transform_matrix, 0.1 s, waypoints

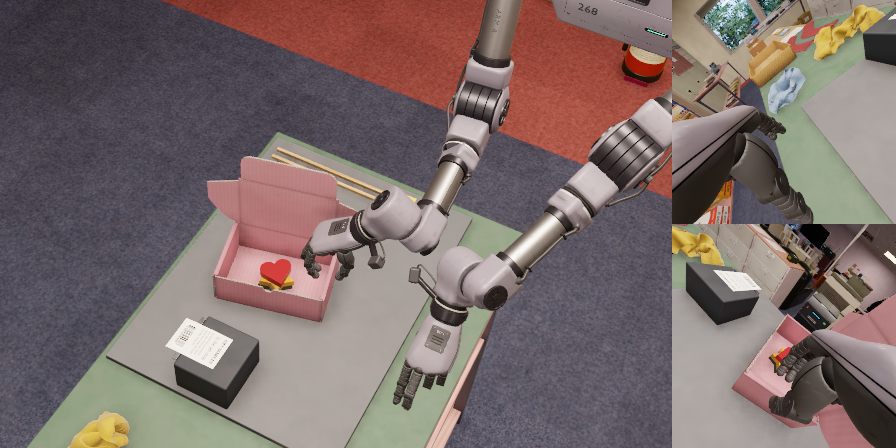R 502 -331 109, 0 0 -100, 26 -97 0, 28, tips 15 25 124, 22 68 125, 5 68 125, -11 40 66, -27 38 59. L 624 -90 107, 0 0 -100, -100 0 0, 96, tips 15 12 123, 26 -105 124, 5 -106 125, -11 -40 66, -27 -37 59. Base. Camera 1505 107 1595, -58 -25 -77, -45 89 6
right matrix: 0.967 0.256 0.001 0.502 0.256 -0.967 -0.002 -0.331 0.000 0.002 -1.000 0.109; gripper: 0.028; thumb: 0.015 0.025 0.124; index: 0.022 0.068 0.125; middle: 0.005 0.068 0.125; ring: -0.011 0.040 0.066; little: -0.027 0.038 0.059
left matrix: 0.000 -1.000 0.000 0.624 -1.000 0.000 0.000 -0.090 0.000 0.000 -1.000 0.107; gripper: 0.096; thumb: 0.015 0.012 0.123; index: 0.026 -0.105 0.124; middle: 0.005 -0.106 0.125; ring: -0.011 -0.040 0.066; little: -0.027 -0.037 0.059
base: 0.000 0.000 0.000

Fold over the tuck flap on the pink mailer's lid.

right matrix: 0.966 0.260 0.000 0.502 0.260 -0.966 -0.001 -0.331 0.000 0.001 -1.000 0.114; ring: -0.012 0.041 0.065
